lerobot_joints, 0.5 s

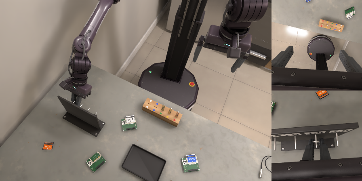R joints 29 24 -16 50 -25 -40 41, 661 -371 103, 49 -8 -87, -15 -99 0, 12. L joints 122 26 -117 96 -76 27 156, 505 121 446, 0 0 -100, 0 -100 0, 110. Torso joints 935. Base. Camera 968 9 962, -48 -15 -87, -33 94 2
{"right_j1.pos": 28.7, "right_j2.pos": 24.4, "right_j3.pos": -15.7, "right_j4.pos": 49.6, "right_j5.pos": -25.2, "right_j6.pos": -40.1, "right_j7.pos": 41.1, "right_grip.pos": 11, "left_j1.pos": 122.2, "left_j2.pos": 26.0, "left_j3.pos": -116.7, "left_j4.pos": 95.6, "left_j5.pos": -75.9, "left_j6.pos": 27.2, "left_j7.pos": 156.1, "left_grip.pos": 100, "t1.pos": 935.4, "forward.pos": 0.0, "left.pos": 0.0, "turn_left.pos": 0.0}

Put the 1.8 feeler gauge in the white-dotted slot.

{"right_j1.pos": 22.8, "right_j2.pos": 26.1, "right_j3.pos": -14.0, "right_j4.pos": 58.4, "right_j5.pos": -26.4, "right_j6.pos": -42.6, "right_j7.pos": 43.9, "right_grip.pos": 0, "left_j1.pos": 122.3, "left_j2.pos": 26.1, "left_j3.pos": -116.6, "left_j4.pos": 95.7, "left_j5.pos": -75.9, "left_j6.pos": 27.2, "left_j7.pos": 156.2, "left_grip.pos": 100, "t1.pos": 935.4, "forward.pos": 0.2, "left.pos": 0.2, "turn_left.pos": 0.0}
